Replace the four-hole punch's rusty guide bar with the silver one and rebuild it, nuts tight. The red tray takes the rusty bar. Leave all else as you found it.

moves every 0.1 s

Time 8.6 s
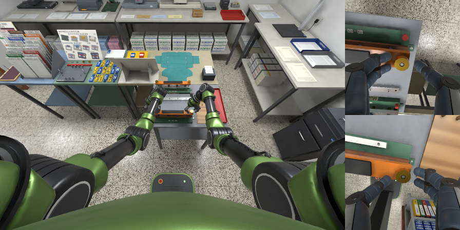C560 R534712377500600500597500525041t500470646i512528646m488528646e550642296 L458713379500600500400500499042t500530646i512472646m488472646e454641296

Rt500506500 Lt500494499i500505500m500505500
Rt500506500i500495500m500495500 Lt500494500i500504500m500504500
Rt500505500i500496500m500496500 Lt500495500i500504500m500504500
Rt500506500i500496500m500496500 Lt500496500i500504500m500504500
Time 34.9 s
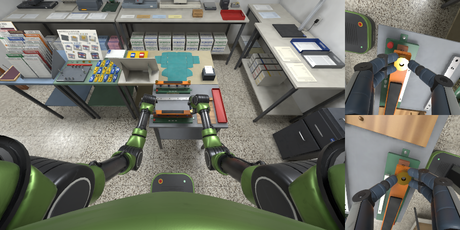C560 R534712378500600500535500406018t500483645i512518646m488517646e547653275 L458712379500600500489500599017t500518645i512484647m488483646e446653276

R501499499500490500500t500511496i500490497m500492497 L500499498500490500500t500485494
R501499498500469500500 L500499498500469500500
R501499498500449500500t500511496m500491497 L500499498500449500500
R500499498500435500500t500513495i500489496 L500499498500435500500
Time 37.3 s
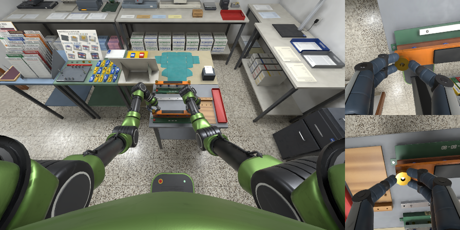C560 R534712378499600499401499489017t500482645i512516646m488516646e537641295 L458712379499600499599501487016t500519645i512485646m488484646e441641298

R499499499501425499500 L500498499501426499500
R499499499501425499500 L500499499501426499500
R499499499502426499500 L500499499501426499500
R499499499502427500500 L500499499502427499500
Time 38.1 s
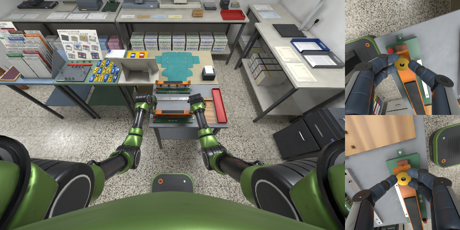C560 R534712378501600499484499401017t500483645i512517646m488516646e545652276 L458712379500600499539500592016t500518645i512485646m488484646e443653277

R500499499
Rt500515494i500487495m500490496
Rt500514495i500488496m500491497 Lt500486495i500510496m500509496
R500499499501501500500t500506498i500495498m500496499 Lt500494498i500505498m500504498
R500499498500502500500t500499500i500501500m500501500 L500499499500502500500t500501500i500500499m500501500
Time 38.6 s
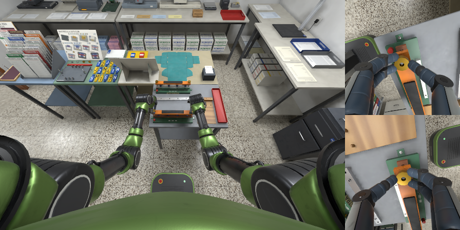C560 R534712379500600500486500401017t500483645i512517646m488517646e545653275 L458712379500600500537500593017t500518645i512484646m488483646e443653276

R500499498500506500500t500498500i500502500m500502500 L500499498500507500500t500502500i500499500m500499500
R500499499500512500500t500497500i500503500m500503500 L500499498500512500500t500503500i500498500m500498500
R500500499500528500500t500497500i500504500m500504500 L500499498500528500500t500504500i500497500m500496500
R500500498500547500500t500494500i500507500m500507500 L500499499500546500500t500506500i500492500m500493500
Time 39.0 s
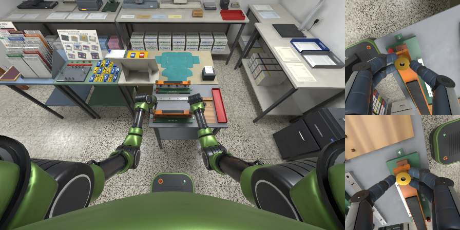C560 R534712379500600499474499403023t500479645i512520647m488519647e544652276 L458712379500600500549500587023t500522645i512482647m488481646e443652277

R500499499500562500500i500505500 L500499499500562500500t500506500m500493500
R500498500501570499500m500504500 L500499499500570499500t500503500m500496500
R500498501501573499500 L500499500501573499500
R501498500500574499500 L501499500500574498500
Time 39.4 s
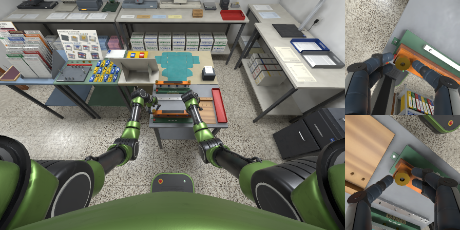C560 R534712378499600500417499445034t500474645i512525647m488525647e540648285 L458712379499600500594501533034t500527645i512475647m488475646e441648287

R501498499500574499500 L501498499500574499500
R501498498499574499500 L501498498499574499500
R501498498499574499500 L501498498499574499500
R501498498499574499500 L501498497499574499500
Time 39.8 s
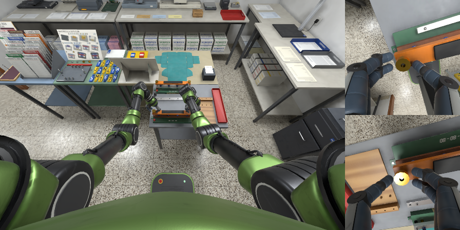C560 R534712378499600501403499524034t500474645i512525647m488525647e537638299 L458712379499600501588501453034t500527645i512475647m488475646e441638301

R501498497499574500500 L501497497499574500500
R501497497499574500500 L501497496499574500500
R501497496499574501500 L501497496499574501500
R501497496499574501500 L501497496499574501500
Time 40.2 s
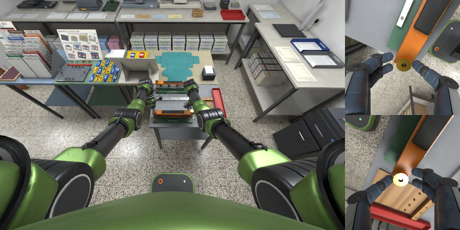C560 R534713378500600501443499582034t500474645i512525647m488525647e539625312 L458712379501600501535501406034t500527645i512475647m488475646e446626314

R501497496499574501500 L500497496499574501500
R500497496499574501500 L500497496499574501500
R500497497499574502500 L499498496500574502500
R499498496500574502500 L499498496501574502500
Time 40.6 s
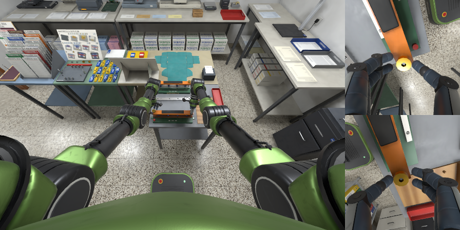C560 R534712378502600501522499598034t500474645i512525647m488525647e545626313 L458712379502600500455501411034t500527645i512475647m488475646e453626313

R499498497500574502500 L498499496501574502500
R499498497501574502500 L498498498501574502500
R498498498501574502500 L498499498501574502500
R498499498501574502500 L498499499501574501500
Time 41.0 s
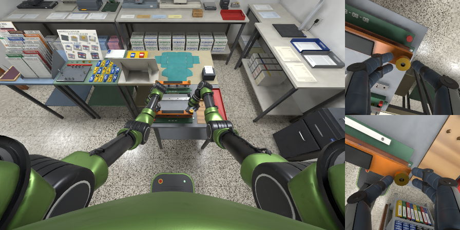C560 R534712378502600500591498541034t500474645i512525647m488525647e550639300 L458712379501600499402501482034t500527645i512475647m488475646e454639299

R498499499501574502500 L498499499501574501500
R499498499501574501500 L498499499502574501500
R499498499502558501500 L498498500502558501500
R498498499502535501500 L499498500503535501500
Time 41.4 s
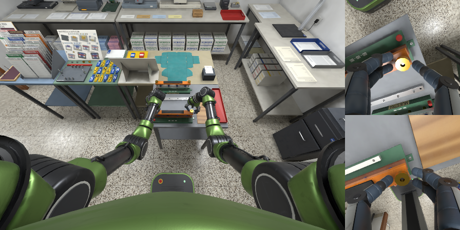C560 R534712378501600498596498471034t500474645i512525647m488525647e550648286 L458712379501600498414501551034t500527645i512475647m488475646e451648285

R499498500502515501500
L500500500501505500500
hold
R500500499
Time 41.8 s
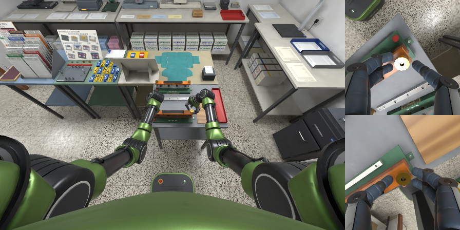C560 R534712379500600500588500452034t500474645i512525647m488525647e550649284 L458712379500600500427500568034t500527645i512475647m488475646e450649283

hold
R499499498
hold
L499499498
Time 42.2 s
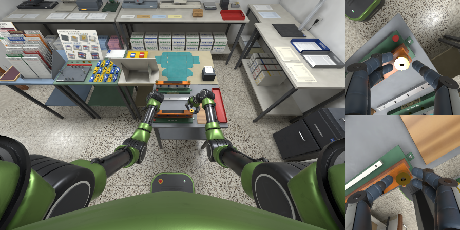C560 R534712378500600500588500452034t500474645i512525647m488525647e550649283 L458712379500600500427500568034t500527645i512475647m488475646e450649283

R499499499
hold
hold
hold
Rt500505500i500495500m500495500 L500499498t500496500i500505500m500504500
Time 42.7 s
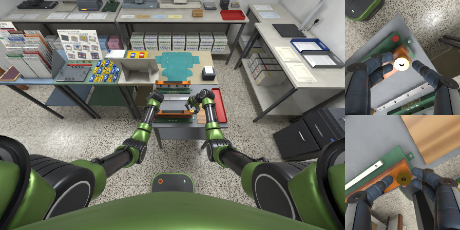C560 R534712378500600500588500452034t500474645i512525647m488525647e550649283 L458712379500600500427500568034t500527645i512475647m488475646e450649283

hold
Rt500505500i500495500m500495500 Li500505500m500504500
Rt500505500i500495500m500495500 Lt500496500i500505500m500504500
Rt500505500i500495500m500495500 Lt500496500i500505500m500504500
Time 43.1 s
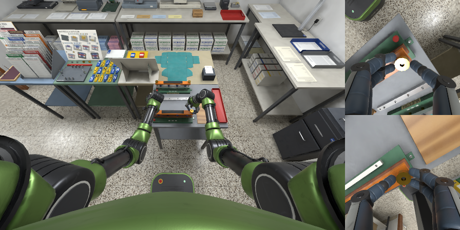C560 R534712378500600500588500452022t500480645i512520647m488519647e550649283 L458712379500600500427500568024t500522645i512481647m488480646e450650283

Rt500505500i500498500m500495500 Li500505500m500504500
Rt500501500m500499500 Lt500501500i500505500m500504500
Rt500507497i500494498m500495498 Li500501500m500501500
Rt500512495i500489496m500491496 Lt500495499i500504499m500503499
Lt500488496i500508497m500507497
Lt500483494i500513495m500512496
hold
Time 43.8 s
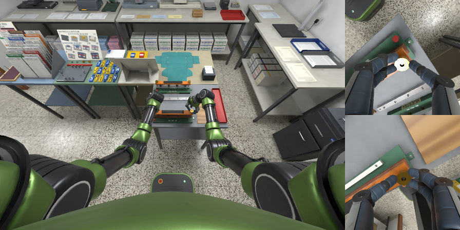C560 R534712378500600500588500452018t500482645i512518647m488517646e550649283 L458712379500600500427500568019t500520645i512484647m488483646e450650283

R500498499500494500500 L500499499501494500500i500513495m500512496
R500499499500474500500 L500499499500474500500
R500499499500454500500 L500499499500454500500
R500499499500439500500 L500499499500439500500i500511496
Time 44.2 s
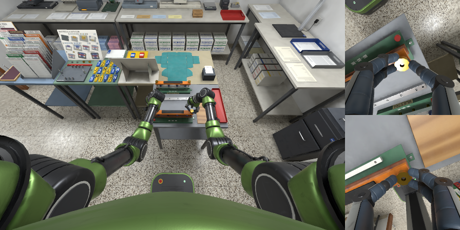C560 R534712378501600500596499472018t500482645i512518647m488517646e550648287 L458712379501600500414501551018t500519645i512485646m488483646e451648287

R500498499500433501500t500512495i500489496m500491497 L500499499500433501500
R500498499500431501500t500514495i500488496m500490497 L500499499500430501500
R500498499499430501500t500515494i500486496m500489497 L499499499499430501500
R500498500499430500500 L499498499499430501500
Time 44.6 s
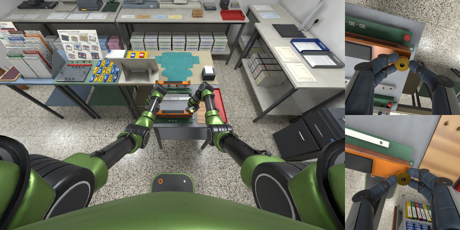C560 R534712378501600501593499537018t500482645i512518646m488516646e550638301 L458712379501600501401501487018t500519645i512485646m488483646e454639300

R500498500499430500500t500516494 L499498499499430501500
R499498500499430500500m500490496 L499498499499429500500
R499498499499430500500 L499498499499429500500
R499498499499429500500 L499498499499429500500
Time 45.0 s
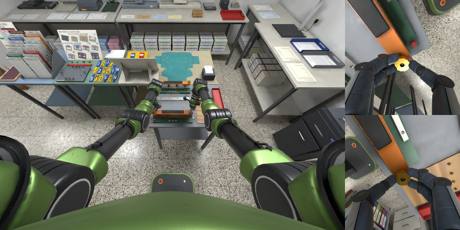C560 R534712378500600501531499595017t500481645i512517647m488515646e545626314 L458712379500600501447501415018t500519645i512485646m488483646e453627313

R499498499500429499500 L499498498499430500500
R499498499500429499500 L499498498499430499500
R499498499500429499500 L498498498499430499500
R499498499500430499500 L499499498500429499500
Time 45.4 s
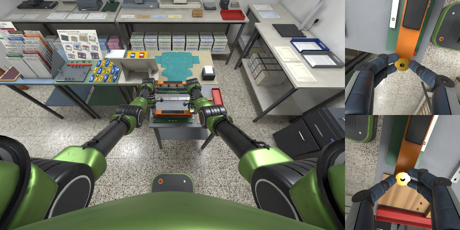C560 R534712378499600500455499589017t500481645i512517647m488515646e539625313 L458712379499600500521501402018t500519645i512485646m488483646e447625315

R499498499501430499500 L499499498500429499500
R499498499501430499500 L499499498500429499500
R499498499501429499500 L499499498500430498500
R499498499501429499500 L499499498500430498500
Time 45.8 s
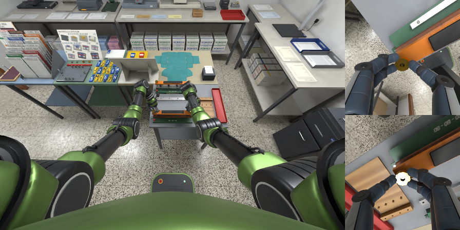C560 R534712378498600499405499532017t500481645i512517647m488515646e537636301 L458712379498600500584501446018t500519645i512485646m488483646e441637304

R499498499501429499500 L499499497501430498500
R498498499502429499500 L499499497501429499500
R498499499502429499500 L499499497501429499500
R499499499502429499500 L499499497501429499500
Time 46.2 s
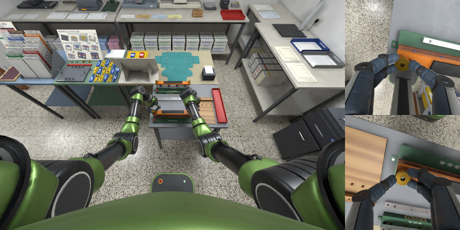C560 R534712378499600498410498456017t500481645i512517647m488515646e539646287 L458712379499600499598501521018t500519645i512485646m488484646e440647289

R499499499502430500500i500488495m500492497 L500499498501430499500
R499498499502430500500 L500499498501430500500
R499498499502436501500 L500499498502436500500
R499498499503456501500 L501499498502456500500
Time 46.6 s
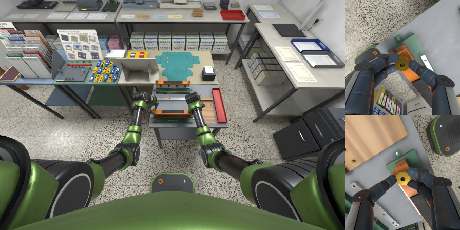C560 R534712378500600498467498406018t500481645i512517647m488515646e544652277 L458712379500600498555502583018t500519645i512486646m488484646e442652278

hold
R499498499502491500500 L500499499502491500500
L500499499
hold
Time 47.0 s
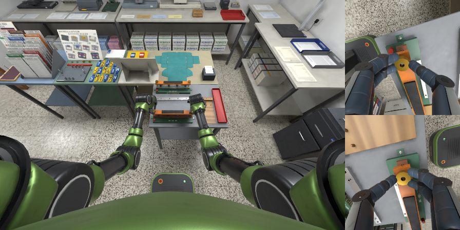C560 R534712378501600500487500401018t500482645i512517647m488516646e545653275 L458712379500600500537500593018t500519645i512485646m488483646e443653276

Lt500488496i500508497m500510496
Lt500490497i500507498m500509497
hold
L500498498
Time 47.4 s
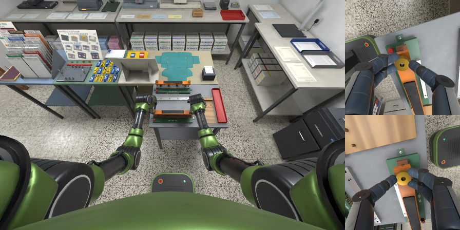C560 R534712378501600500487500401018t500482645i512518647m488516646e545653275 L458712379500600500537500593018t500520645i512485647m488483646e443653276

R500497499 L500496498
R500494499 L500493498
R500488498 L500489498i500508497
R501484498500501501500 L500484498
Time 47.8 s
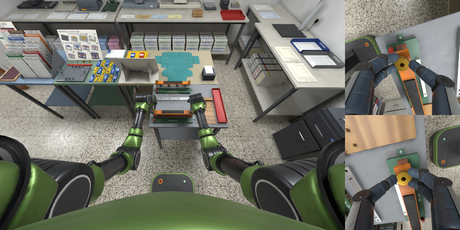C560 R534710378501600500487500401018t500482645i512518647m488516646e545653275 L458709379500600500537500593018t500520645i512485647m488483646e443653276

R506482499500503501500 L500477499
R512487501500505500500 L500472499
R521500502500508500500 L500470500
R530515503500511500500 L500473499499500500500
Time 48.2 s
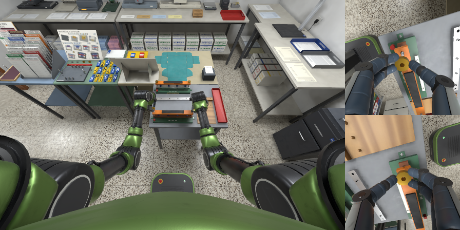C560 R538707379500600500481500402018t500483645i512518647m488516646e546653276 L458701379500600501537499593018t500520645i512485647m488483646e443653276

R539528504500515500500 L500481499
R545536504500517500500
R548539504500519500500
R547540504500518499500i500486495m500490497
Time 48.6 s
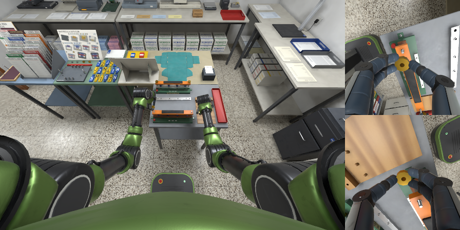C560 R552718381499600499463499407018t500483645i512518647m488516646e549652278 L458698379500600500537500593018t500520645i512485647m488483646e443653277

R542539503501516499500
R533537502501513499500 L500499499
R521535500
R510531500
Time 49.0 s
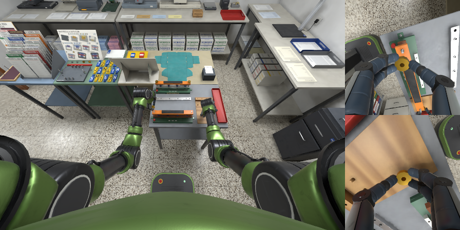C560 R562731382500600500450500413018t500483645i512518647m488517646e551649283 L458698379500600500537500593018t500520645i512485647m488483646e443653277

R504525499 L500499499
R501517499500501500500
R500510498
hold
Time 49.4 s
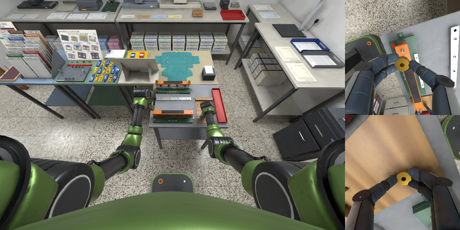C560 R563737382500600499450499414018t500483645i512518647m488517646e552648286 L458698379500600500537500593018t500520645i512485647m488483646e443653277

hold
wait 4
L500499500
hold
hold
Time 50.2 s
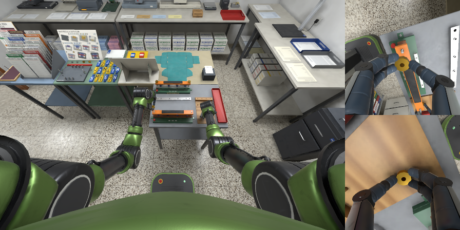C560 R563737382500600499450499414018t500483645i512518647m488517646e552648287 L458698379500600500537500593018t500520645i512485647m488483646e443653277

hold
R500499499t500514494i500487495
R500498499t500506498i500494498m500496499
R500497499t500499500i500501500m500501500
R500495499t500498500i500502500m500502500
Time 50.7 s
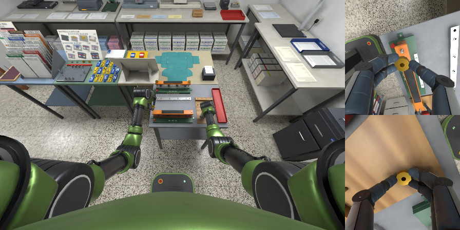C560 R563737382500600499450499414019t500482645i512519647m488517647e552648286 L458698379500600500537500593018t500520645i512485647m488483646e443653277

R499487497t500497500i500503500m500503500
R497479493t500497500i500503500m500504500
R492472482t500491500i500509500m500510500
R487469469t500488500i500510500m500512500
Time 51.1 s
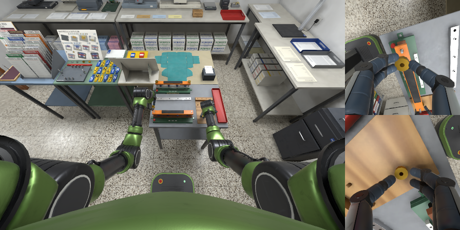C560 R562732380500600500449500414028t500477645i512523647m488522647e551650282 L458698379500600500537500593018t500520645i512485647m488483646e443653277

R482467456t500490500
R478465448
R477465443
R476464442
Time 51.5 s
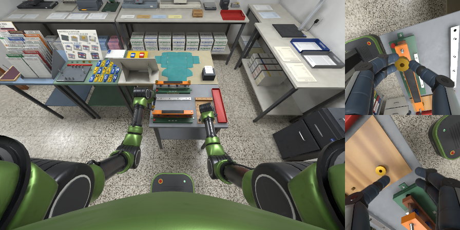C560 R556721366500600500450500414046t500468645i512531647m488531647e550656264 L458698379500600500537500593018t500520645i512485647m488483646e443653277

R476465441
R475465442
R476466443
R478468447
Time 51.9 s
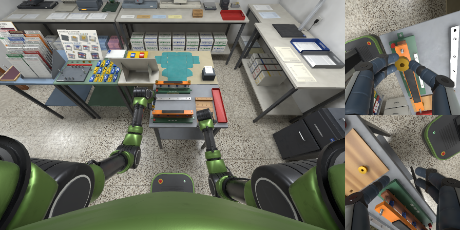C560 R548710347500600500450500414047t500468645i512531647m488532647e550659246 L458698379500600500537500593018t500520645i512485647m488483646e443652278

R482473455
R486480466
R492488479
R496494490
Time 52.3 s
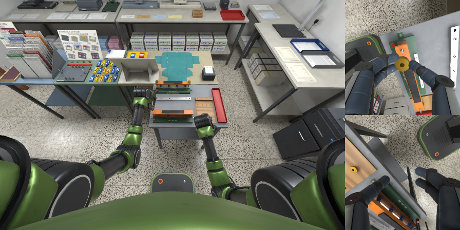C560 R543702335500600500450500414047t500468645i512531647m488532647e552659236 L458698380500600500537500593018t500520645i512485647m488483646e443652278

hold
hold
hold
hold
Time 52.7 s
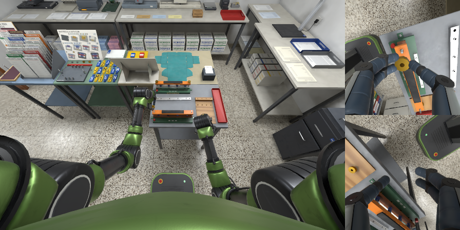C560 R543702334500600499450500414047t500468645i512531647m488532647e552659236 L458698379500600500537500593018t500520645i512485647m488483646e443652278

hold
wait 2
Lm500510496
R501500499
hold
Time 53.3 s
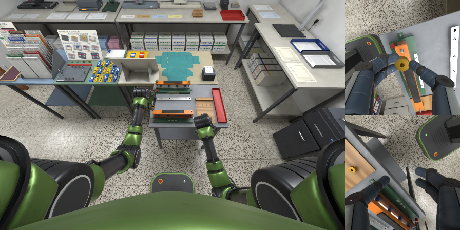C560 R543702334500600499450500414047t500468645i512531647m488532647e552659236 L458698379500600500537500593018t500520645i512485646m488483646e443652278

hold
hold
B500500501
B503498508
B508494520
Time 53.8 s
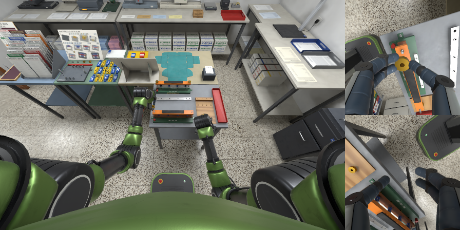C560 R543702334500600499450500414047t500468645i512531647m488532647e552659236 L458698380500600500537500593018t500520645i512485646m488483646e443652278

L500500500 B514490535
B520486548
R501501502 B524483559
B528480568
